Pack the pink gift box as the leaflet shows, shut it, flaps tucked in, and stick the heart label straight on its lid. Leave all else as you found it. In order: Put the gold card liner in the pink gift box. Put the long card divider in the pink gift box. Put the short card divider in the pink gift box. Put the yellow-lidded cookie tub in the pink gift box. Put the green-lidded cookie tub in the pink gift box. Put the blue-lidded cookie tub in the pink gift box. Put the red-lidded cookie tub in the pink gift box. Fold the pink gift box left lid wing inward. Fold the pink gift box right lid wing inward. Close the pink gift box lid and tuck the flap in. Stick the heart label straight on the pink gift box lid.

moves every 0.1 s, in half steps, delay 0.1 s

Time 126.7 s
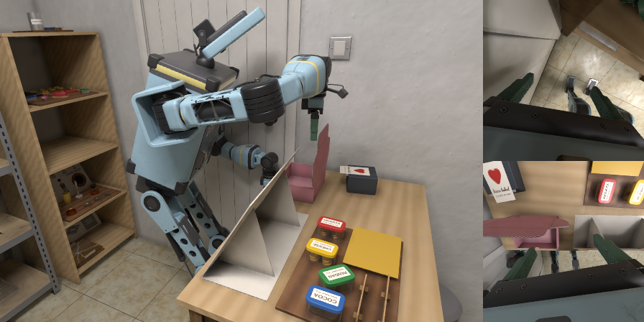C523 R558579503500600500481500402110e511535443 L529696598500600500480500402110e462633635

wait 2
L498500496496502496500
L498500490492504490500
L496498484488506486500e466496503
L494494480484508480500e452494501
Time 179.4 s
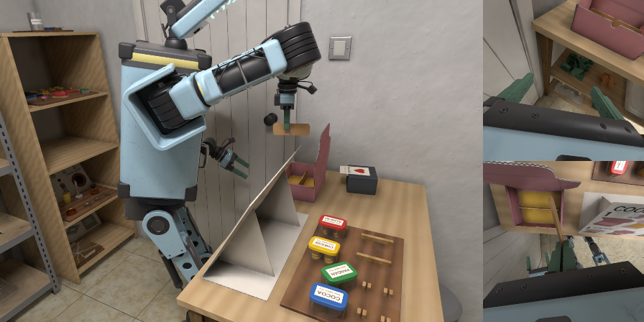C523 R537580521500600499484499401002e531506444 L502647578582557492491500400110e381601589

R520578571502520500500
R529590554500518500500
R538596540500516498500
R542598530502514498500e505564546
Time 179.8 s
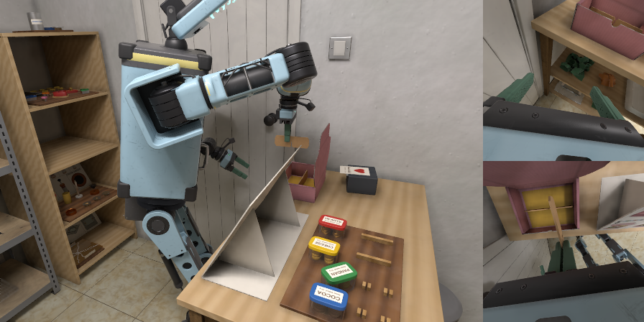C523 R541598536499600499470499405002e533517462 L502647578582557492491500400110e381601589

R545602524500512498500e502566544
R547602523500512498500e498574544
R543592522500512498500e494572540
R529558512e495546524
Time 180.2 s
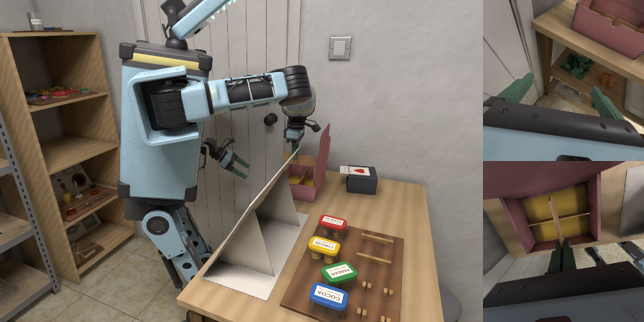C523 R550620542499600499460499408002e534532472 L502647578582557492491500400110e381601589

R512522501e498516506
hold
hold
hold
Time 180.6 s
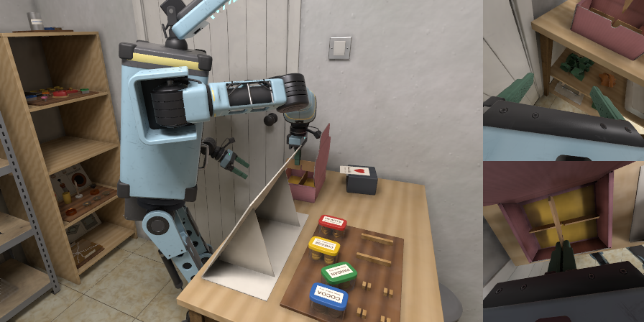C523 R552624543500600500459500409002e533538475 L502647578582557492491500400110e381601589

hold
hold
R502500498
hold
hold
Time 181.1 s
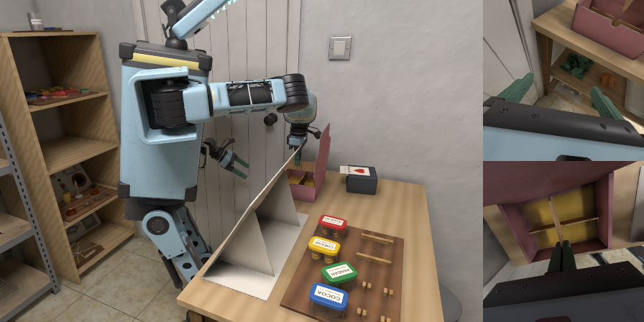C523 R553625543500600500459500409002e533538475 L502647578582557492491500400110e381601589

hold
R502516492
R505532486
R503536488
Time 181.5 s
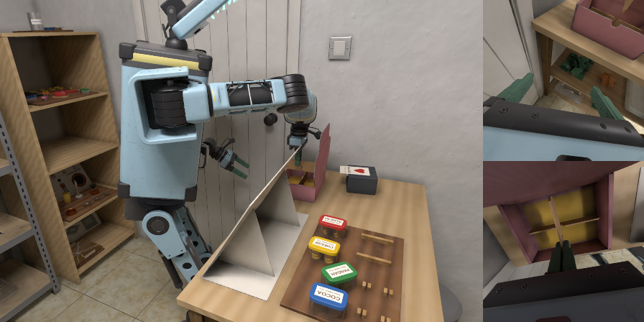C523 R553626542500600500459500409002e533539475 L502647578582557492491500400110e381601589

R502526494
R500522498
R500520500
R500520500
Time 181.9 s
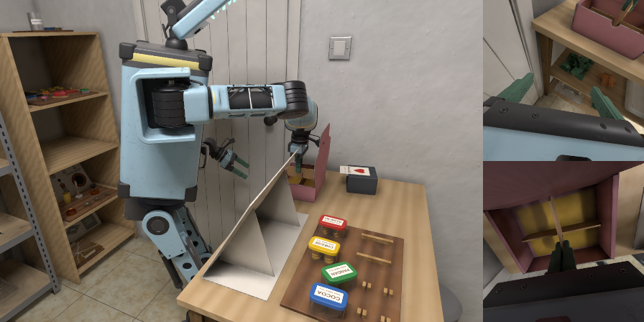C523 R553632540500600500459500409002e533543474 L502647578582557492491500400110e381601589

R500520500
R502518502
R504512504
R502512504
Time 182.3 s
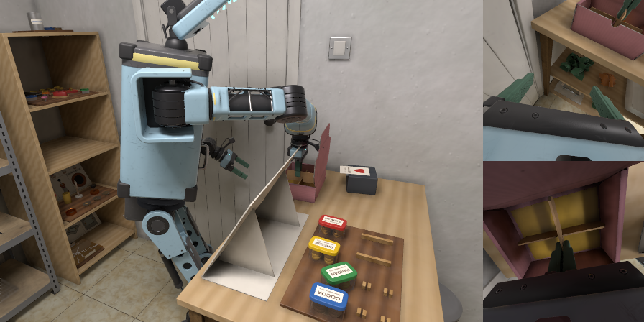C523 R553636541500600500459500409002e532546475 L502647578582557492491500400110e381601589

R502512504
R502514504
R500518502
R498524500e496510508
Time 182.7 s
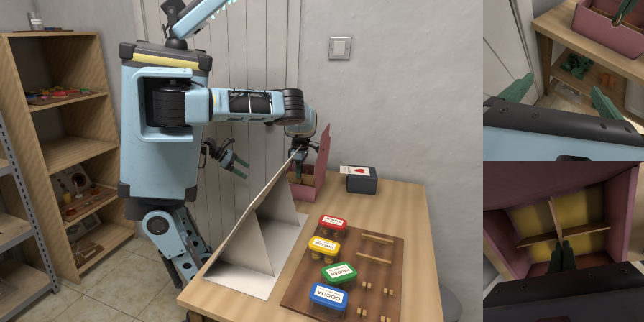C523 R554639542500600500459500409002e532548477 L502647578582557492491500400110e381601589

R500526500
R502514500
R500504500
hold
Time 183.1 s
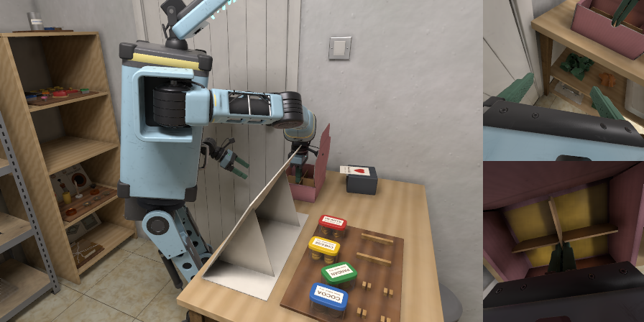C523 R554643542500600499459500409002e531551478 L502647578582557492491500400110e381601589

hold
R500500500500500500512
hold
hold
hold
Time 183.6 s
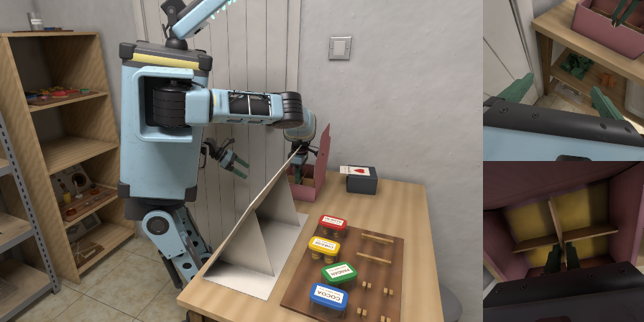C523 R554643542500600500459500409014e531551478 L502647578582557492491500400110e381601589

R500486500
R500458500
R500426496500498500500
R501404490500496500500e514430471
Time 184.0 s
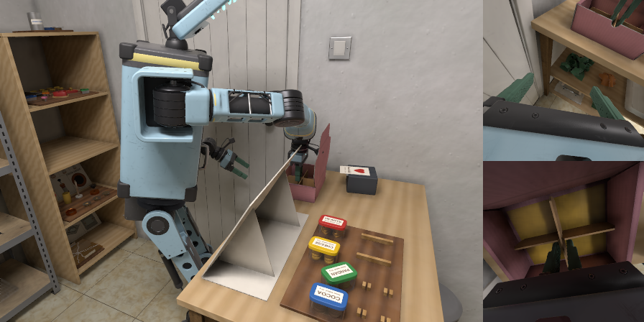C523 R554639542500600500459500409014e532548477 L502647578582557492491500400110e381601589

R499394484502492500500e512422465
R497392476502488500500e510424455
R498392470502486500500e509428450
R498394466500484500500e503432448
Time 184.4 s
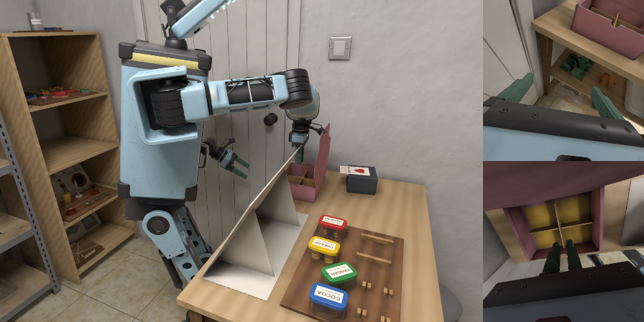C523 R554617538501600501464501407014e534532469 L502647578582557492491500400110e381601589

R500396460500482498500e499436444
R501402450502478498500e495440436
R504416434502474498540
R506426418502472498540
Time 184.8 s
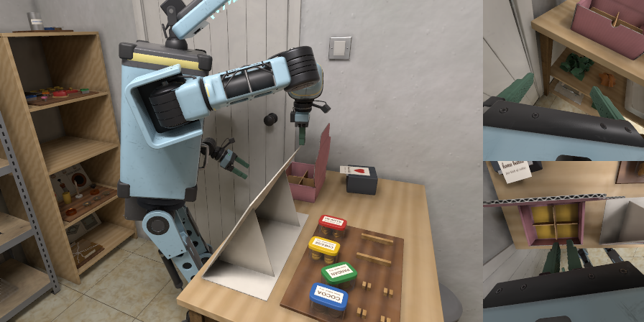C523 R554595529502600503478503403014e534518456 L502647578582557492491500400110e381601589

R509446406500470496540
R510460398500466496540e482480397
R512476394502464496540e478492395
R512488390502466494538e472504392
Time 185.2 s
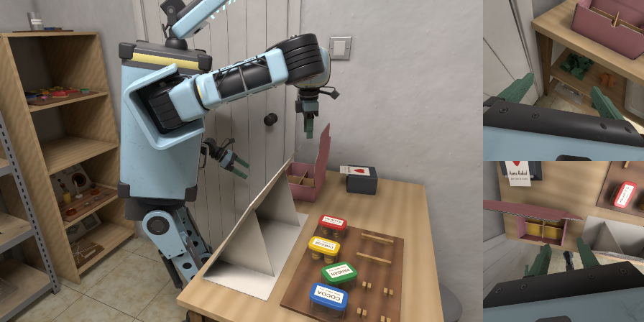C523 R555582510504600505501505400056e531511434 L502647578582557492491500400110e381601589

R512498388500466494500e468514394
R512502390500466494500e461518400
R510514390500466496500e457528404
R510518390500466494500e451530409
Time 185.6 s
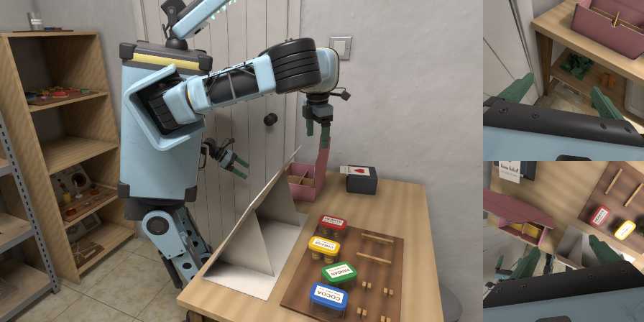C523 R557580489506599508524506403094e524514411 L502647578582557492491500400110e381601589

R506530392500466494500e447534415
R502540396500466494500e446538423
R499548400500466494500e444542429
R495560406500468494500e443546437
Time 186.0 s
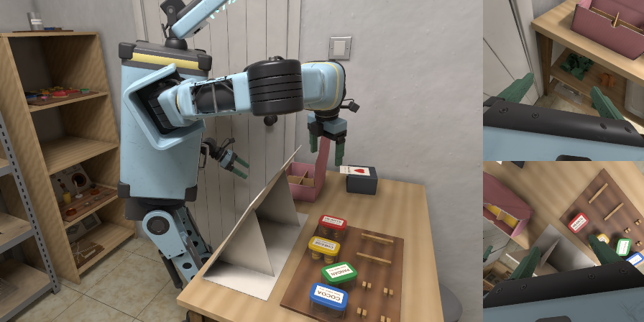C523 R559585465508599511549506413094e512521392 L502647578582557492491500400110e381601589

R491566413500470494500e443538447
R486578423500472494500
R484584429498474494500
R482590433498474494500
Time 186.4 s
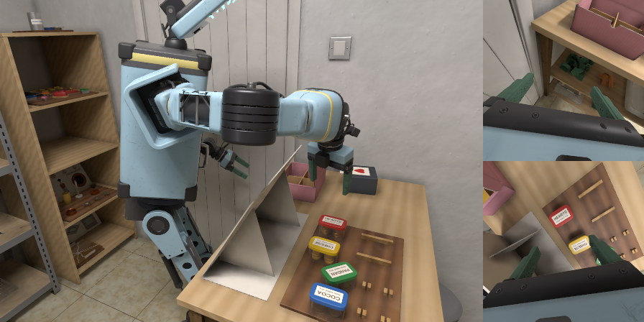C523 R557601443509598515570504429094e500530380 L502646578582557492491500400110e381601589

R484586435500474492500
R482588435500476494500
R485568451500482496500
R493530478
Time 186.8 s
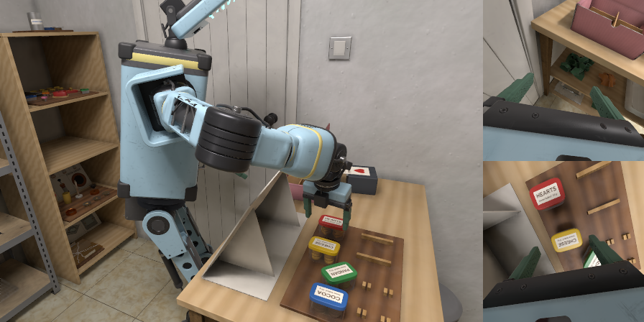C523 R553621429510598517583501444094e491538374 L502647578582557492491500400110e381601589

R498506494500498498500
hold
hold
hold
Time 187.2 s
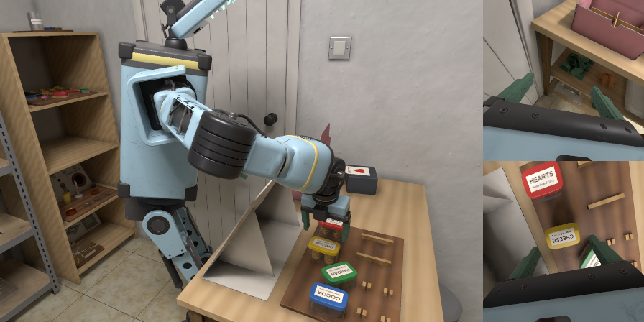C523 R551625426511598518585500447094e490539373 L502647578582557492491500400110e381601589

hold
R500498502
hold
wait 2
R504522508500498500500
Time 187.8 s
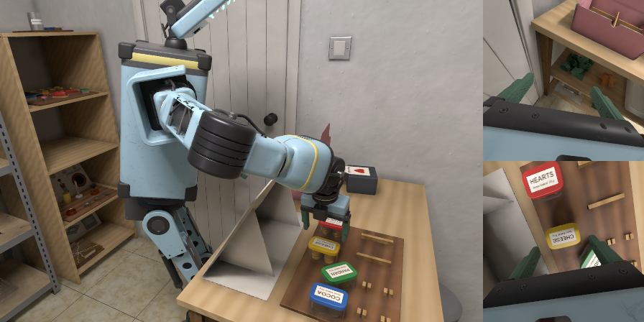C523 R551624426511598518585500447094e490539373 L502647578582557492491500400110e381601589

R505542514500496500500
R505546514
R505538510500498500500
R502534506
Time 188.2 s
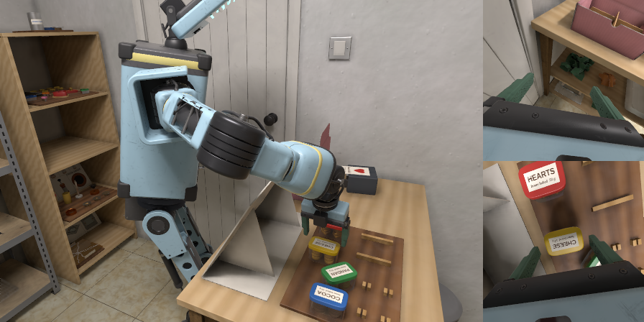C523 R552631428511598518586500449094e494540376 L502647578582557492491500400110e381601589

R500526502
R500514500
hold
hold
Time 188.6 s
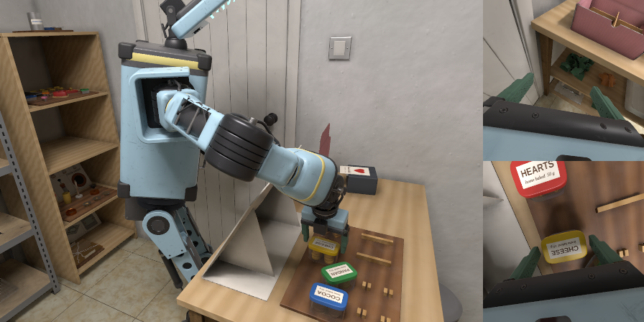C523 R553637429510598518586500449094e497542377 L502647578582557492491500400110e381601589

R500500500500500500460
R500500500500500500460
R500500500500500500460
R500500500500500500490
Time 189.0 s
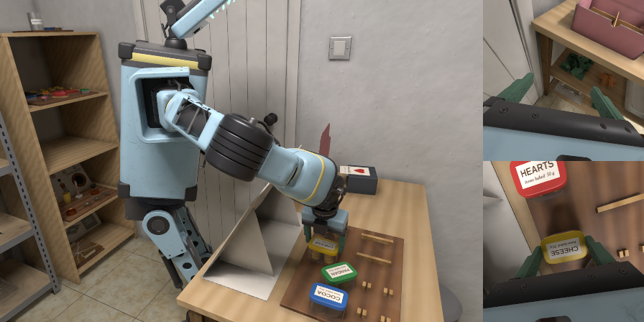C523 R553637429511598518586500449082e497542377 L502647578582557492491500400110e381601589

R500500500500500500490
R500500500500500500490
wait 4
R500462500
R500424502
R503406512500506500500
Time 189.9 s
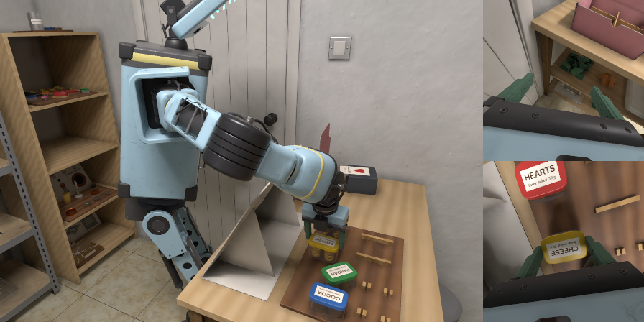C523 R553631429511598518586500449081e496541376 L502647578582557492491500400110e381601589

R503408526498514502500
R508408544498522502500
R511410557500528502500
R511412563500532502500e537468522
